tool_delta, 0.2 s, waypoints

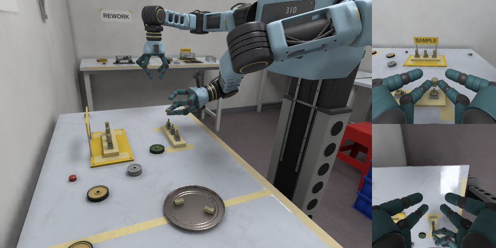R -123 188 935, 0 100 0, 94 0 35, 34, tips 19 -25 110, 19 25 110, -19 20 131, -19 -19 131. L -44 249 722, -90 25 -36, -37 0 93, 34, tips 19 25 110, 19 -25 109, -19 -11 131, -19 15 132. Base. Camera 343, 1 40 92, 100 -4 0

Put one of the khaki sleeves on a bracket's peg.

R500499499500500499499t500500500i500500501m500501500r500500500 L496500500497500501501t500500500i500500500m500504498r500496499 B500501500
